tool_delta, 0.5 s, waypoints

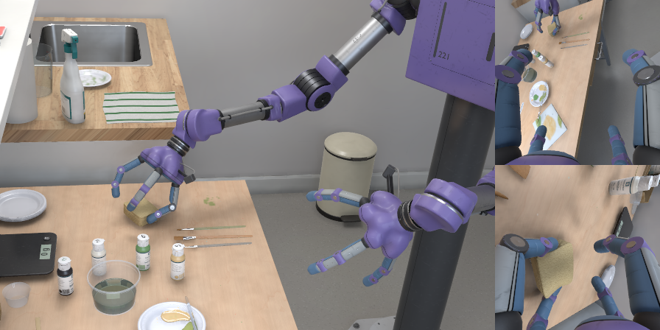R -233 1009 1565, -55 70 -46, -83 -51 23, 93, tips 0 -59 179, 52 0 179, 0 53 178, -62 4 179. L 261 832 1205, -55 67 50, 57 -13 81, 195, tips 0 110 179, 110 0 179, 0 -110 179, -110 0 179. Camera 1060, 3 48 87, 100 -7 0

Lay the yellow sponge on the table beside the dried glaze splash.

R473470460500500500496t500503499i500500500m500500500r505496499 L500500500
